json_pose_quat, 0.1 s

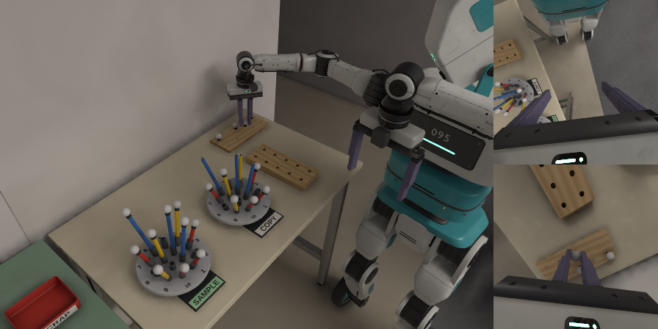R 196 -712 89, 3 2 -100, 89 -46 2, 23. L 372 -29 357, 0 0 -100, 0 100 0, 128. Base. Camera 1049 285 988, -50 -57 -65, -75 66 0
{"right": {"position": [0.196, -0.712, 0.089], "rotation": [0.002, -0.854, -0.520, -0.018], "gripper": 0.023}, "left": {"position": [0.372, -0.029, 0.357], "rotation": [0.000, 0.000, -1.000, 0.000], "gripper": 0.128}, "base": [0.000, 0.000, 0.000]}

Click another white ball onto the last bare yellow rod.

{"right": {"position": [0.229, -0.678, 0.113], "rotation": [0.014, -0.853, -0.519, -0.056], "gripper": 0.000}, "left": {"position": [0.372, -0.029, 0.356]}}
